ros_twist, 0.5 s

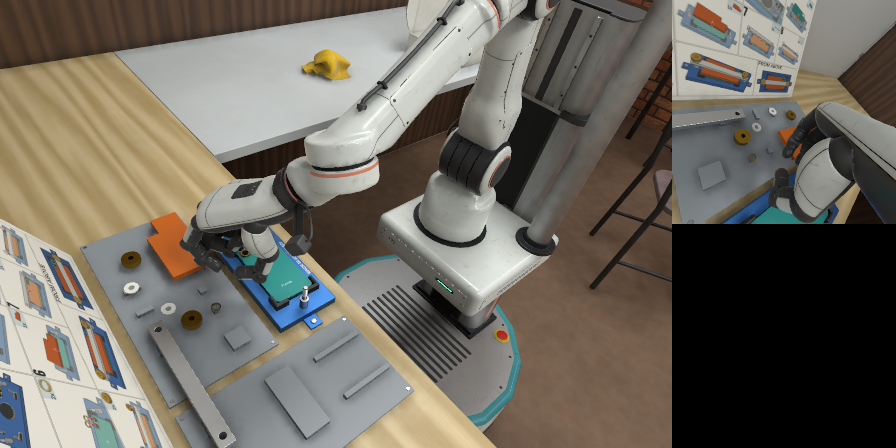R 602 -50 43, 3 -5 -100, 59 -80 6, 7, tips 24 46 155, 25 88 156, 8 61 106, -14 57 94, -30 55 85. Base. Camera 837 396 616, -53 -52 -67, -77 63 12

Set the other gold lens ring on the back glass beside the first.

twist: {linear: {x: 0.034, y: 0.028, z: -0.013}, angular: {x: 0.00, y: -0.01, z: -0.61}}
gripper: {position: 0.007}
thumb: {thumb_x: 0.000, thumb_y: 0.000, thumb_z: 0.000}
index: {index_x: 0.000, index_y: 0.000, index_z: 0.000}
middle: {middle_x: 0.000, middle_y: 0.000, middle_z: 0.000}
ring: {ring_x: 0.000, ring_y: 0.000, ring_z: 0.000}
little: {little_x: 0.000, little_y: 0.000, little_z: 0.000}
cmd_vel: {linear: {x: 0.000, y: 0.000}, angular: {z: 0.000}}
